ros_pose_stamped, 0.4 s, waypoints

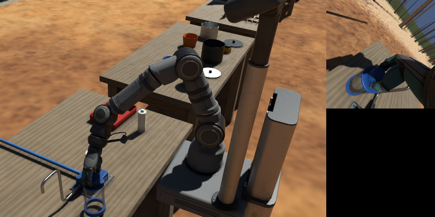R 364 286 164, 0 0 -100, 3 100 0, 36, tips 12 14 105, 18 63 105, 3 62 106. Base. Camera -116 993 1003, 28 -79 -55, -92 -38 7
pose: {position: {x: 0.3635, y: 0.2859, z: 0.1645}, orientation: {x: -0.014, y: -1.000, z: 0.001, w: 0.001}}
gripper: {position: 0.0362}
thumb: {thumb_x: 0.0124, thumb_y: 0.0135, thumb_z: 0.1047}
index: {index_x: 0.0178, index_y: 0.0625, index_z: 0.1054}
middle: {middle_x: 0.0034, middle_y: 0.0621, middle_z: 0.1056}
base: {forward: 0.0000, left: 0.0000, turn_left: 0.000}

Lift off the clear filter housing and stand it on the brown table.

pose: {position: {x: 0.3630, y: 0.2858, z: 0.1628}, orientation: {x: -0.007, y: -1.000, z: -0.002, w: 0.000}}
gripper: {position: 0.0207}
thumb: {thumb_x: 0.0144, thumb_y: 0.0395, thumb_z: 0.0977}
index: {index_x: 0.0169, index_y: 0.0465, index_z: 0.1014}
middle: {middle_x: 0.0036, middle_y: 0.0511, middle_z: 0.1022}
base: {forward: 0.0005, left: 0.0005, turn_left: 0.000}
